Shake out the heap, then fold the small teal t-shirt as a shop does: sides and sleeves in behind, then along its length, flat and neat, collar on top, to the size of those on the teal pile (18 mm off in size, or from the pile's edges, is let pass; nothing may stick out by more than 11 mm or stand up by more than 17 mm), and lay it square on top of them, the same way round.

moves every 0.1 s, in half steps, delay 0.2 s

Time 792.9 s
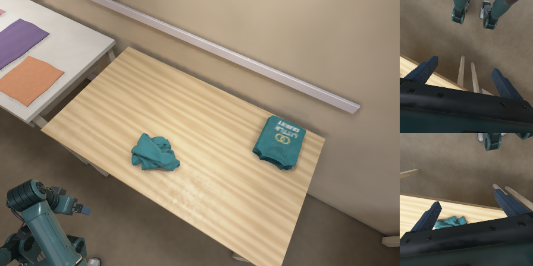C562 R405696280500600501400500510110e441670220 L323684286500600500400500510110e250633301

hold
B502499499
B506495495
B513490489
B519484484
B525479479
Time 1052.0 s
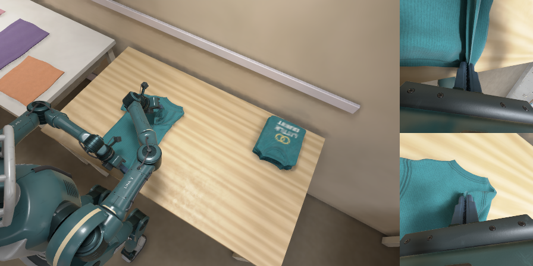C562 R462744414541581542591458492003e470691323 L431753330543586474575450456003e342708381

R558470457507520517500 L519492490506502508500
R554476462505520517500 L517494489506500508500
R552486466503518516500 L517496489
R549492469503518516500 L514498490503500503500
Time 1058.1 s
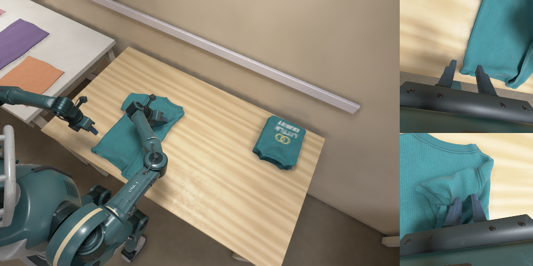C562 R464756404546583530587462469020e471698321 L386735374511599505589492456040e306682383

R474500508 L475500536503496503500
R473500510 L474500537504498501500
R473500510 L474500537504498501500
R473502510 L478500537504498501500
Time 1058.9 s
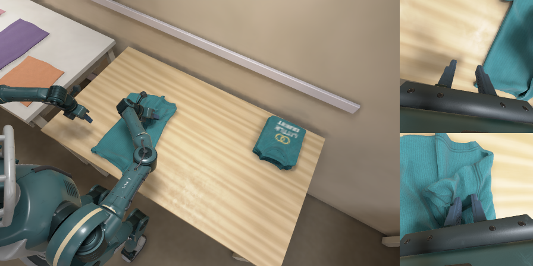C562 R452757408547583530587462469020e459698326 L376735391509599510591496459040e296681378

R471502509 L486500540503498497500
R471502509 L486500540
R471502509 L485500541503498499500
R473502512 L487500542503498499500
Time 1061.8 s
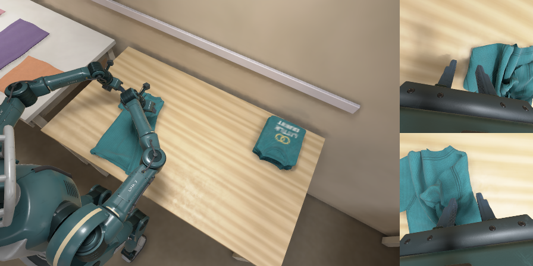C562 R450744410519593532596488476040e468695324 L405747443517595525591494459040e335688387

R517520512 L521516507
hold
hold
hold
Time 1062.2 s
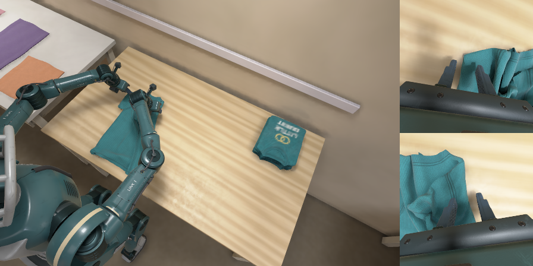C562 R454750413517593533597489479040e466696324 L411751445518595526590495457040e341690387

R504512501503500503500 L499510502500502500500
R506526502504502508500 L499520504499504502500
R506532500505502510500 L499526504499504502500
R506528502506500508500 L499524502502504501500
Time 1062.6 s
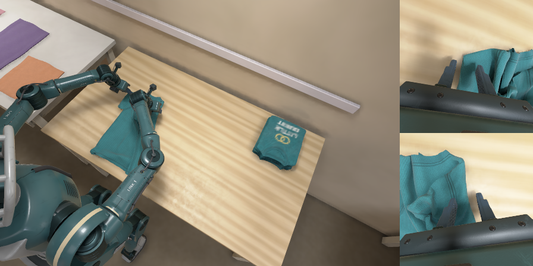C562 R454751413516593534597491479040e467697323 L411753445518595526590495456040e342691387

R504524501 L499518502
R502518501 L500514500500502500500
R498514499 L500514500
R500514500 L500514500
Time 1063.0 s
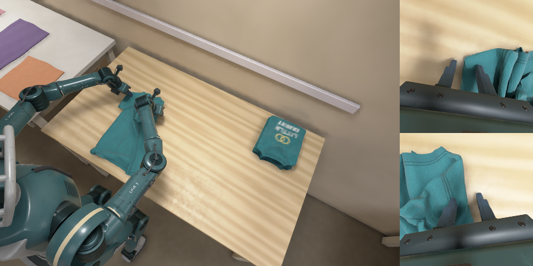C562 R456757414512592536597496478040e468700322 L410757446518595526589496454040e342693386

hold
L500506500
R501510498
hold
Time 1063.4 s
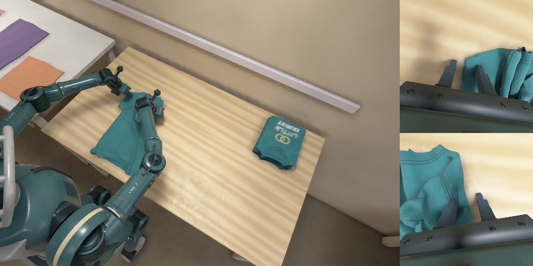C562 R455758414512592537598496478040e467701322 L410758446518595526588496453040e343693386

hold
R498508499497500501493 L503506499499500502493
R494508500497500501486 L506506496499500502486
R493508502 L508506496
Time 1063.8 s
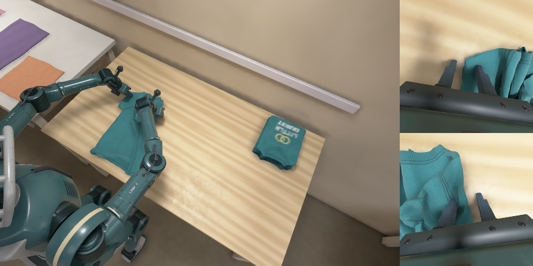C562 R455758414512592537598497478040e468701322 L411758445518595525588496453040e343693386

R496508501499500497491 L505506498500500500489
R494508500 L505508498
R493508502498502499491 L506508496499500502490
R489508502498502499491 L511508493499500502490
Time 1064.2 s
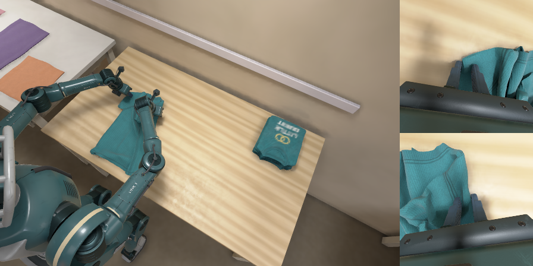C562 R454758414511592537598497478018e467701322 L412758445519595525588495453020e344693386

R489508502498500499495 L511508493499498502495
R489508502500500500495 L508508494499500502495
hold
L500508500500500500500
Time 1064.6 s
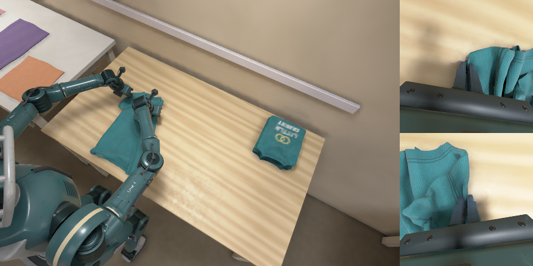C562 R451758415512592537597496478004e465701323 L414758443518595525589496454004e345693385

R498508499
R498508499497498501490 L500508500500500500490
hold
hold
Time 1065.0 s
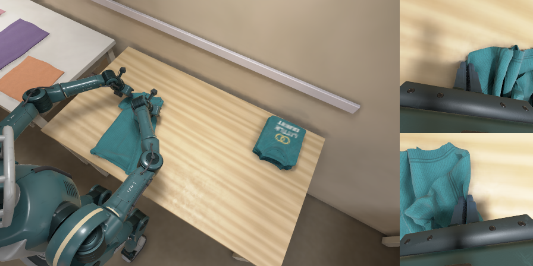C562 R451758415512592537597496478004e465701323 L414758443518595526588496453003e345693385

R504498499499502502500 L500504500
R510486497499504502500 L500498500
R516478497499504502500 L499494502
R517476495501506503500 L499492502
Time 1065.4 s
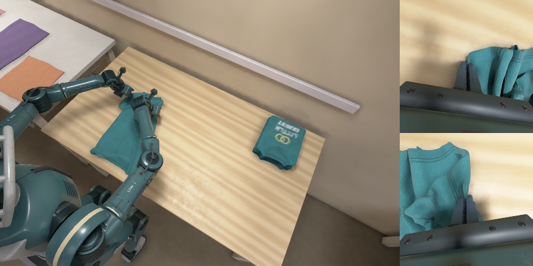C562 R452758415511592536597497477004e466700323 L414758443518595526588496453003e345693386

R524480493501506503500 L499492502
R532486488502508505500 L500494500
R537492485502508507500 L500496500
R537494485502510507500 L502496501
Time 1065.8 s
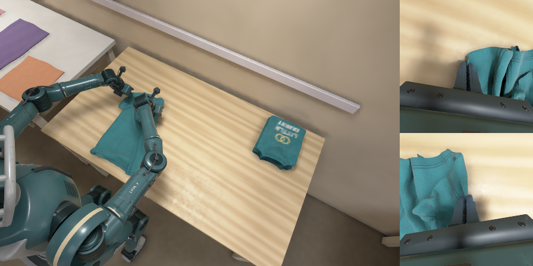C562 R455754413511592536597498474004e469699321 L414757444518595526588496453003e345692386

R535492485502510507500 L502496501
R535494485504510508500 L503496499
R538500482503510510500
R540508478504510512500 L502500501
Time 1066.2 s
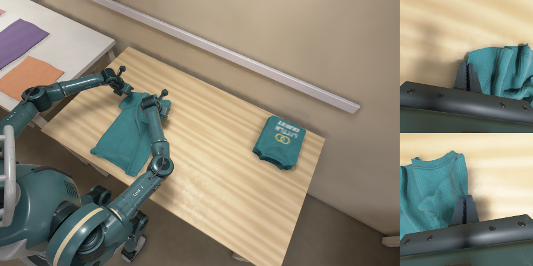C562 R464751410509592537594504467004e477700316 L415756444518595526588496453003e345692386

R541512474505512515500 L503500499
R540510476505512515500 L504500499
R528512482503508510500 L503502499
R514516490502504507500 L502506501
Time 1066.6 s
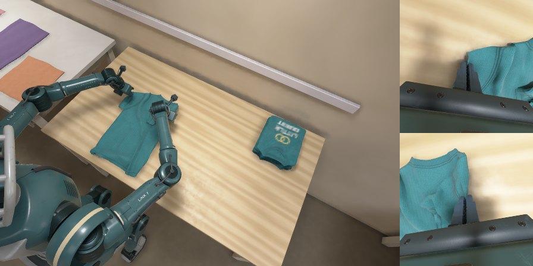C562 R473753405504592540590514459003e485702309 L415756443518595526588496453003e345692386

R506518494502502505500 L500508500
R506516494502502505500 L500506500
R503510497
hold
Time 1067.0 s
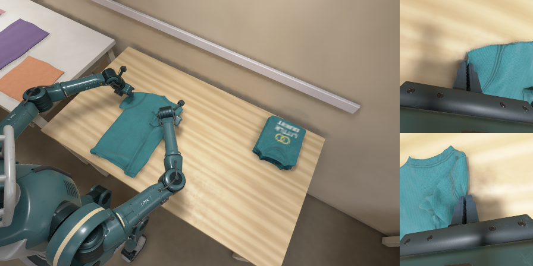C562 R476756403500591542588520457003e486705306 L416757443518595526588496453003e346692386

R500500500
hold
L500502500500500500511
L500504500
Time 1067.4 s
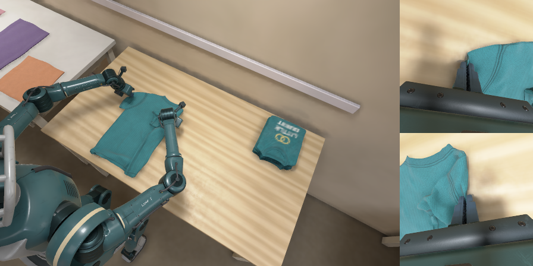C562 R476757403499591542588521457003e487705305 L416757443518595526588496453003e346692386

L497508501500500500518
R500500500501498503500 L495506502
R500502500502498505500 L492500504500500500507
R500502500502498505500 L492490504500498500500
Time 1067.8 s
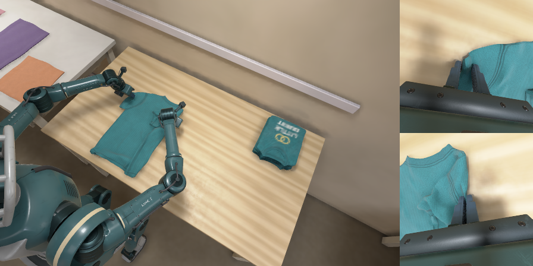C562 R476756403499591542588521458003e487705305 L415758444518595526588496453024e346693385

R500500500502498505500 L494482504498496499500
R500500500502498505500 L495478502498496499500
R500502500504498506500 L496478499498494499494
R500500500502498505500 L507480492494484494500
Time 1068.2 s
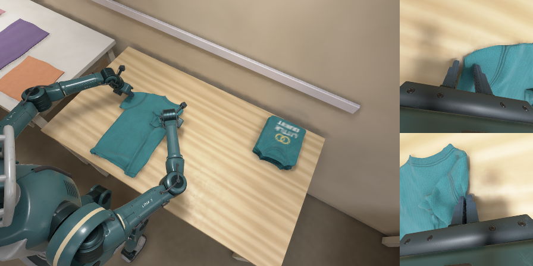C562 R476757403495590544588525459003e487706304 L414755444518595525589495455030e344691386

R500500500502498505500 L519484483489474490500
R500500500502498505500 L525486477487470489500
R501500498502498507500 L525484477485470488500
L523484478485470488500
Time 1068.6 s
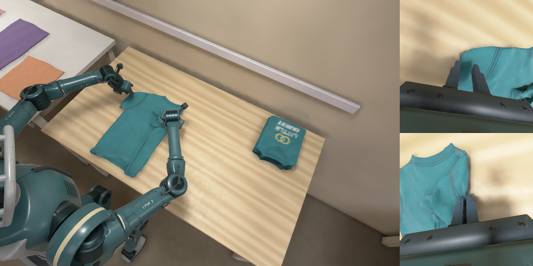C562 R476757403491589545587529461003e488706303 L416751442519595523594489468024e344690386

R500500500501498504500 L523484478484468490500
R500500500502498505500 L525486477484468490500
R500500500502498505500 L525484477484470490500
R500500500502498505500 L523484476484470490500
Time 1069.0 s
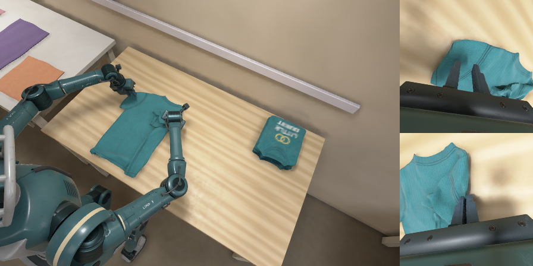C562 R476756402487588546587533463003e488707302 L422748437523596516597477496024e347690386

R500500500502498505500 L524484479485468488500
R500500500502498505500 L524484479484468490500
R500500500502498505500 L524484479484470490500
R500500500502498505500 L524484479484470490500
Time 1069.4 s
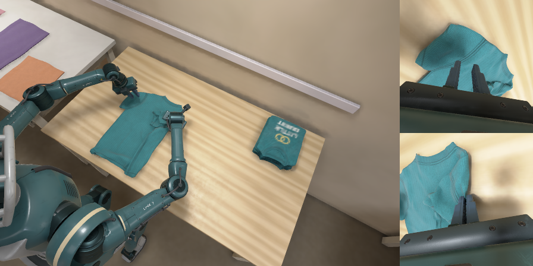C562 R476756402483586548586536465003e488707302 L427744432527596511593471521024e348690386

R501500498502498505500 L523486476482470491497
R500500500501498504500 L523494476482470491500
R500500500501498504500 L524500479484470492500
R500500500501498504500 L524504479484472490500
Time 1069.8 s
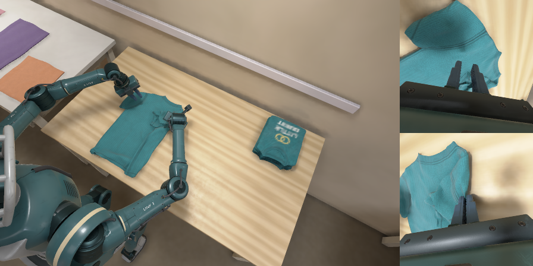C562 R476756402480585548585540466003e489708301 L432741427532595506584469545021e350690385

L524504479482472490500
R498500499501498503500 L524504479482474491500
R498500499501498503500 L524504479484474492500
R500500500501498504500 L525504477482472491500
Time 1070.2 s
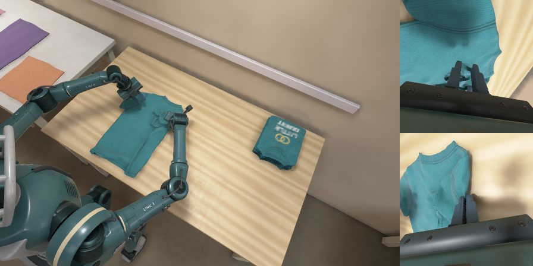C562 R476756402477584548585542467003e489708301 L437742423537593502570471565021e352692385

R500500500501498504500 L524504479481472493500
L524504479481472493500
R500500500503500503500 L524504479482474491500
R500498500502500505500 L524504479482474491500
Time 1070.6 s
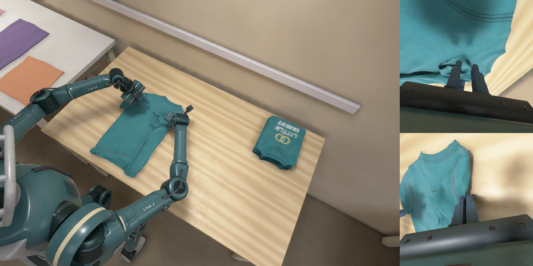C562 R476756402474584548584544469003e488708301 L443743418543590498553477582021e353694384

R500498500501498504500 L524504479481472493500
R500500500501498503500 L525502477479472493500
R500500500501498503500 L524502479479474493500
R500500500501498504500 L524504481479474493500
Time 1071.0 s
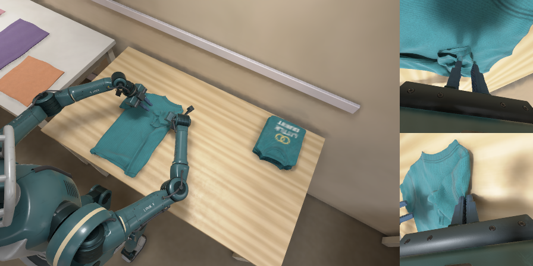C562 R476756402472582549583546470003e488709300 L448744413549587494534487593021e354697383

R500498500 L526506480481474493500
R500498500501500503500 L531512479489482496500
L538520477494492498500
L542526479497496501500
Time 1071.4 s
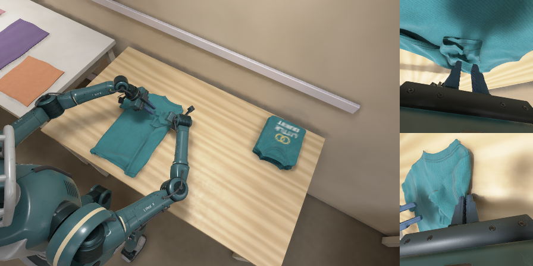C562 R476756402470582549582548471003e488709300 L454745409554584493517498599021e357699381

L539524480497496501500
L524514487
L508506496
hold
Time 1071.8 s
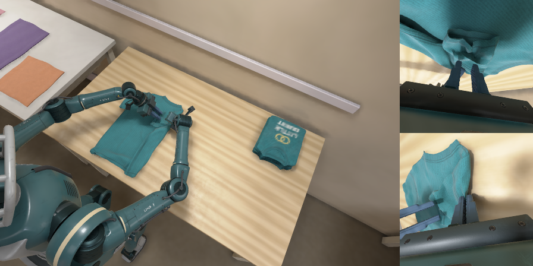C562 R477756402470581550582549471003e488709300 L461750405554584492514500599021e364700378

hold
L508512496500500500497
L515526495
L512526496
L504518499
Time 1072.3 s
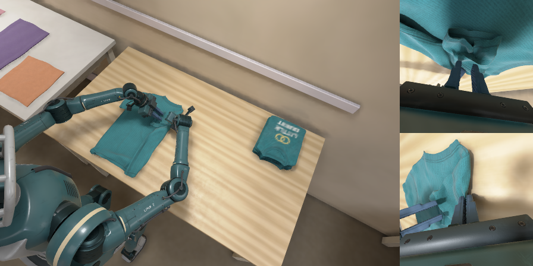C562 R476756402470581550582549471003e488709300 L463752405554584492514500599018e366701376

L500514500
L496514499500500500507
L489508502500496500500
L477504505500492500513
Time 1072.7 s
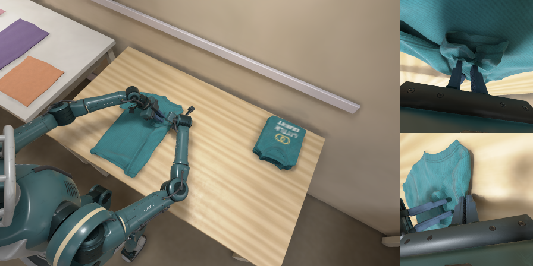C562 R476756402470581550582549471003e488709300 L464756404554584492514500599018e367703375

L473500505
L471500503500498500507
L471500503
L471502503500500500507
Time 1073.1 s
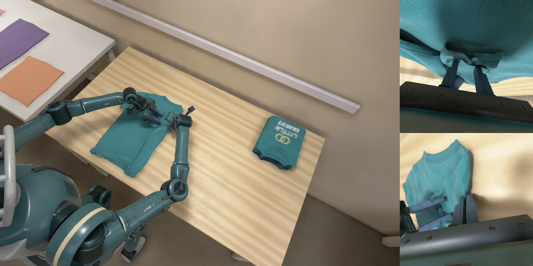C562 R476756402470581550582549471003e488709300 L460757405554584494510500599033e362704377

L473502505
L473500505500500500508
L473500505
L473500505500502500507
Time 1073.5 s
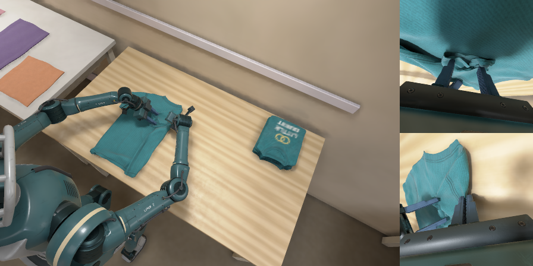C562 R476756402470581550582549471003e488709300 L453757406554584495510500599051e354705380

L473500505
L473500503500500500507
L473502503
L473502505500500500508
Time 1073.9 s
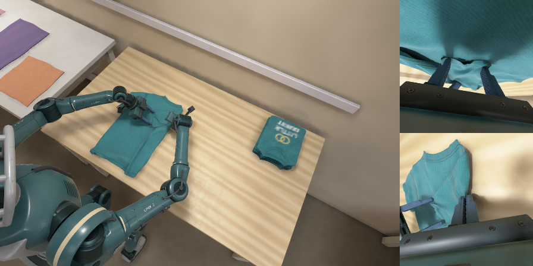C562 R477756402470581550582549471003e488709300 L447757407554584494511500599066e348705381

L473500503
L473498503
L475486506
L478474507500502500483
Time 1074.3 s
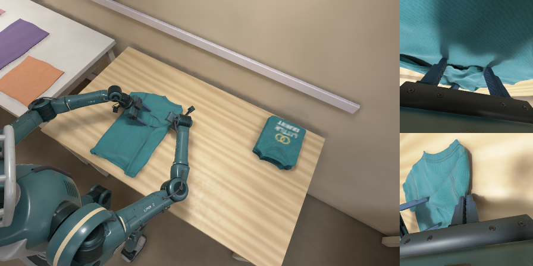C562 R477756402470581550582549471003e488709300 L441757407554584494511500599077e342706382

L485464514505508504500
L488460517512516508500
L491458520516520510500
L491462520516520510500
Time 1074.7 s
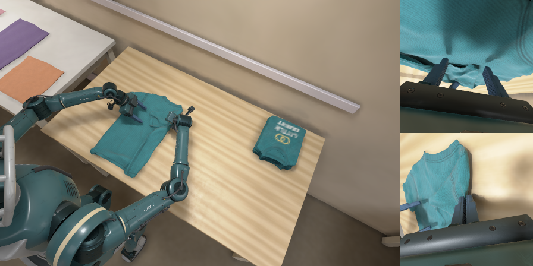C562 R477756402470581550582549471003e488709300 L437751410552585495515497599063e339702384

L493476513508512507500
L499490504503504503500
hold
hold
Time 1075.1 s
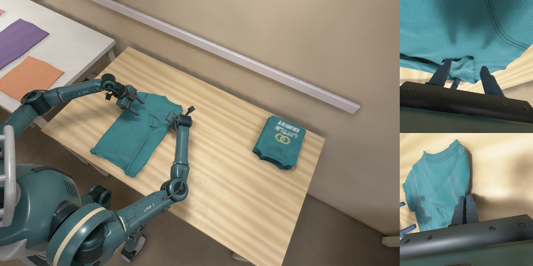C562 R477756402470581550582549471003e488709300 L435744413547588496526490596060e341697385

R500500500500500500510 L495498507504508501496
L491496514508516503500
L490494518509518503500
R503500499500500500510 L490492518511520504495
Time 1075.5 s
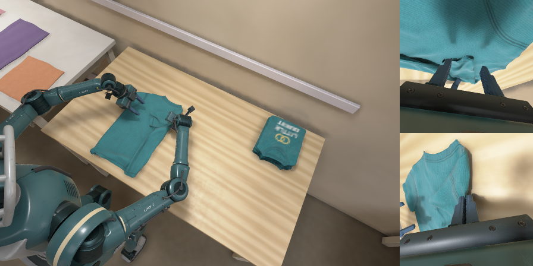C562 R477756402470581550582549471006e488709300 L435744413546589496528489595056e341697385

L490494518513520505500
R503498497 L490496516513518505500
R503498497 L488496515513518505500
R505496498500500500504 L488494515513520505494
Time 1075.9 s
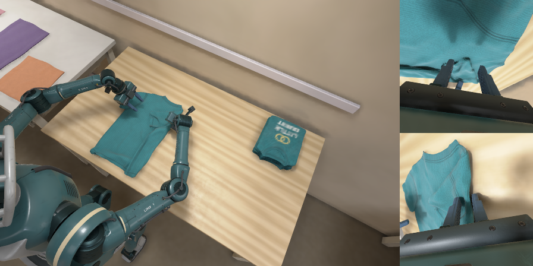C562 R477756402470581550582548471023e489709300 L433743417543590497544482588051e342695385

R506494496 L488496517513520507500
R504490495 L488498517513522507500
R505488493499500497500 L486498514513522505500
R505486493 L486498516513522505500
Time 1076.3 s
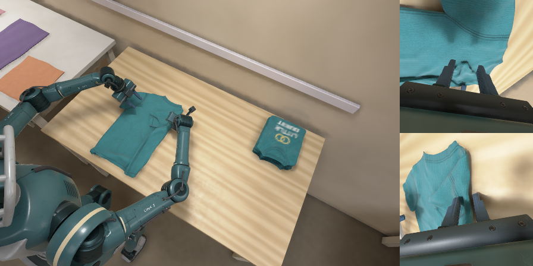C562 R478755401470581550582548471027e489709299 L430742420539592500555477580045e342693386

R505488493 L486498516511522506500
R502488494498502499503 L488498515511524506496
R499484491497502497500 L488500517513524507500
R492478487494502492500 L484500520514526507500
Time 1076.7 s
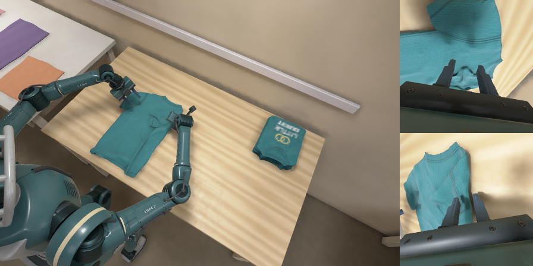C562 R479752400471582549583547470029e491708298 L427741424535594502570472566045e343691386

R487476483493504491500 L484500520514526507500
R486476485494504494500 L484502520514526507500
R489476483494504494500 L484502520514526507500
R487476483493504491500 L484502520514526507500
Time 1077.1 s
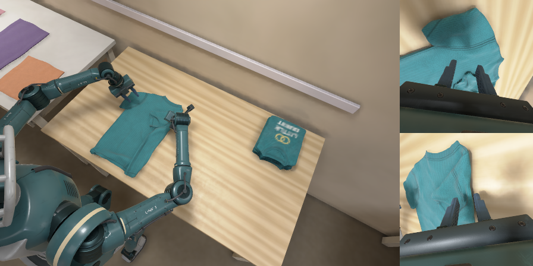C562 R477748397476585546584542466030e493705297 L424741428531595505583470548041e343690386

R487476483493504491500 L484502520514526507500
R483476483492502493509 L484504520514528509500
R459482477490502492500 L485504518514528509500
R433490472490504492500e492502510 L486504516513526507500
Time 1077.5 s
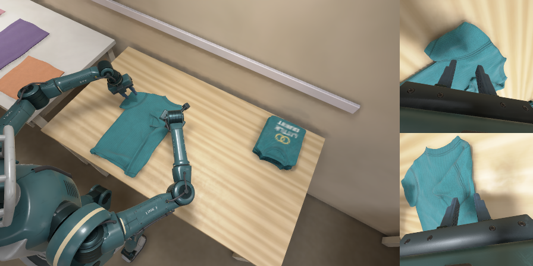C562 R474743394482588543585536462030e495703296 L421742432528596509591471530041e343689387

R421492470487504493500e486506514 L486506516513526507500
R418492469487504493500 L486508516513526507500
R420492468487502493500 L488508515513526507500
R418492467487502493500 L486506516512526508500
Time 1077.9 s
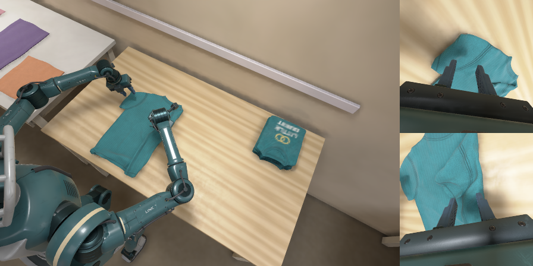C562 R462740388487592537586529458039e494702298 L418743436524596513596475508041e342688387

R420492468487502493500 L486506516512526508500
R418492467487502493500 L488506517512526508500
R418492467487502493500 L486508516512526508500
R418492467487502493500 L486506516513526507500
